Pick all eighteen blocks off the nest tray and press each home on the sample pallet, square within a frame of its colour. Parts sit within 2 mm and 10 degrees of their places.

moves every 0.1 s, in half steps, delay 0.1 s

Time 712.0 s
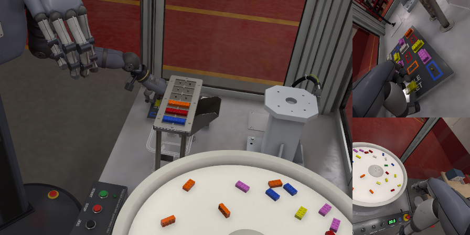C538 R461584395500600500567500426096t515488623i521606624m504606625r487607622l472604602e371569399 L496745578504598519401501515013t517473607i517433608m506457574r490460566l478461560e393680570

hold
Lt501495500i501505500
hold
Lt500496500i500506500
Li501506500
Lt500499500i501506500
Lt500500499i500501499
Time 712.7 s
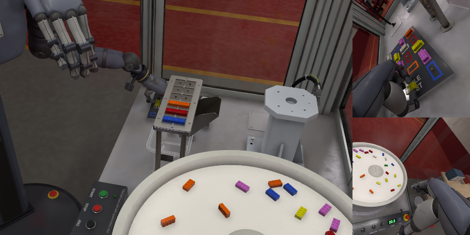C538 R461584395500600500567500426096t515488623i521606624m504606625r487607622l472604602e371569399 L496745578504598519401501515005t518468607i518439609m506457574r490460566l478461560e393680570

Lt500499498i500502498m500500499
Lt501495497i501505496m500500497r500500497l501500498
Lt501493497i501508496
Lm500500497r500500497l501499497
Lt500492497i501509496m500500497r500500497
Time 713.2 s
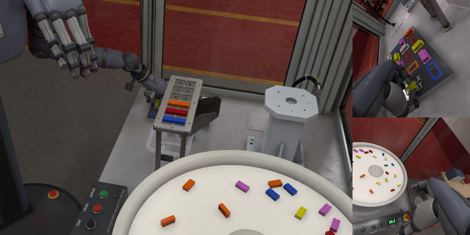C538 R461584395500600500567500426096t515488623i521606624m504606625r487607622l472604602e371569399 L496745578504598519401501515004t518468606i518441608m506457572r490460564l479461558e393680570

Li502509496m500500497l501500498
Lm500500497r500500497l500500498
Lm500500497l500500498
Lm500500497r500499497l500500498
hold
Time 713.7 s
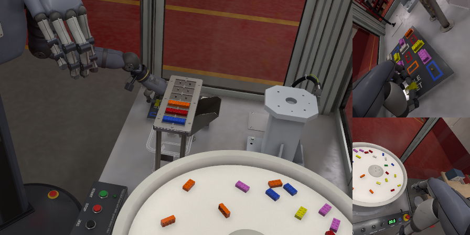C538 R461584395500600500567500426096t515488623i521606624m504606625r487607622l472604602e371569399 L496745578504598519401501515003t518467606i519441608m506457567r490460560l479460554e393680570

Lm500499498r500499498l500499498
hold
L500496500
L500490500m500499498r500499499l500499499
L500480500
L500472500
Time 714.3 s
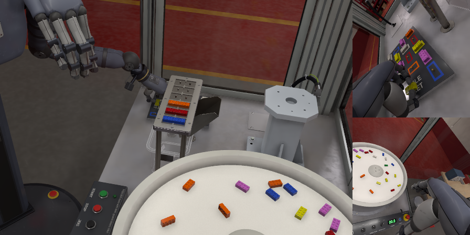C538 R461584395500600500567500426096t515488623i521606624m504606625r487607622l472604602e371569399 L496744578504598519401501515004t518467606i519441608m506455564r490459557l478459552e393680570

L500466500r499499499e497498500
L500464500
L500472500
L499486501
hold
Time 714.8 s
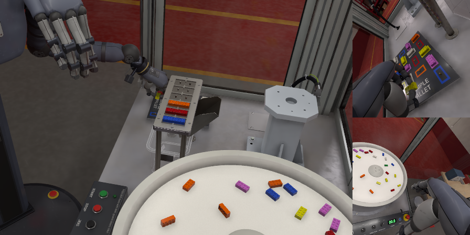C538 R461584395500600500567500426096t515488623i521606624m504606625r487607622l472604602e371569399 L496736578504598519401502515004t518467606i519441608m506455562r489458556l478459551e392679571

hold
L515486513497500500500
L530474530497498497500
L547466550497498497500
L556470561496500496500
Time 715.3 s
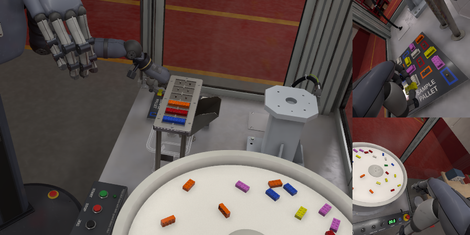C538 R460584395500600500567500426096t515488623i521606624m504606625r487607622l472604602e371569399 L499733581505598518401502515004t518467606i519441608m506455562r489458556l478459551e394678574

L554488557496500496500
L541512545498500496500
L522526523500500497500
L507530507
L499520499
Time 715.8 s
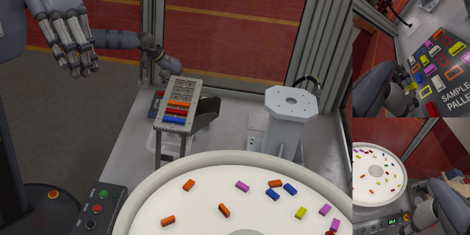C538 R461584395500600500567500426096t515488623i521606624m504606625r487607622l472604602e371569399 L511733593507598516401505514004t518467606i519441608m506455562r489458556l478459551e406675582

L499508499
hold
hold
L500516500499500501500
L500532500
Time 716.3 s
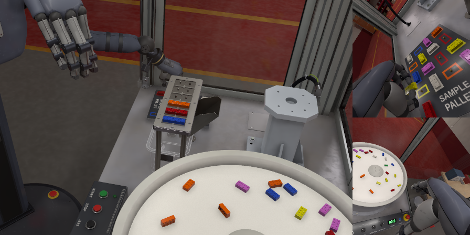C538 R461584395500600500567500426096t515488623i521606624m504606625r487607622l472604602e371569399 L511735593508598516401506514004t518467606i519441608m506455562r489458556l478459551e406676582

L499536499500500503500
L499532499
L500522500
L500514500
L499510501
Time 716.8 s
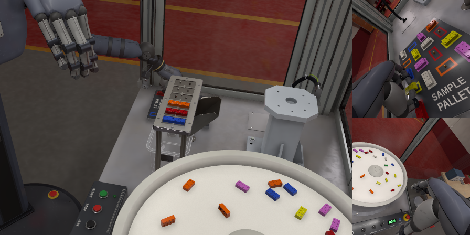C538 R461584395500600500567500426096t515488623i521606624m504606625r487607622l472604602e371569399 L511743593506599515401504514004t518467606i519441608m506455562r489458556l478459551e408677580

L497508500
L497510500t502493496r500499500
L497512500
L497514500
L497516500
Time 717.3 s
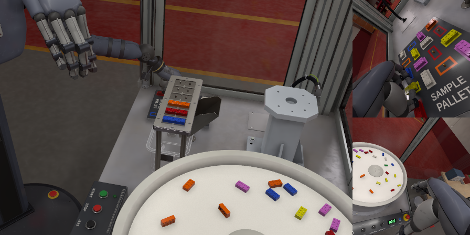C538 R460584395500600500567500426096t515488623i521606624m504606625r487607622l472604602e371569399 L511744593507599516401505514004t518467606i519441608m506455562r490457556l478459551e409677580

hold
hold
Lt501496498i500505497
L497512500t499500500i500500501
Lt500502500i500498500
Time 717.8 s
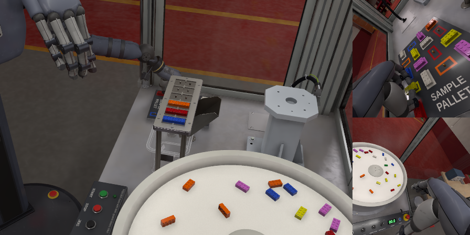C538 R460584395500600500567500426096t515488623i521606624m504606625r487607622l472604602e371569399 L511744593507599516401505515004t518467606i518441608m506455562r490457556l478459551e409677580

L499508501t500504500i500497500
Lt500505502i500495500
L497506500t500505501
L496500502t501505501i500497500
L496492502
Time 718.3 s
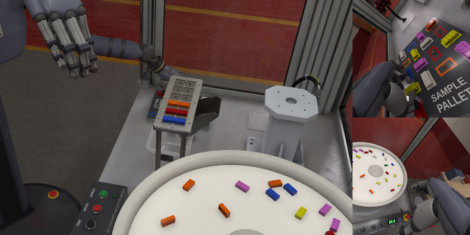C538 R460584395500600500567500426096t515488623i521606624m504606625r487607622l472604602e371569399 L511744593506599515401504514010t517470606i519436609m506455562r490457556l478459551e409677580

L496484507509500502500t501504501
L501482511514500505500t500500501i500499500m500501502r500501502l500500501
L502488507510498504500t500498500m500501507r500502503
Li499500500m500502507r501503504l501502505
Lm500501507r500501506l501501503
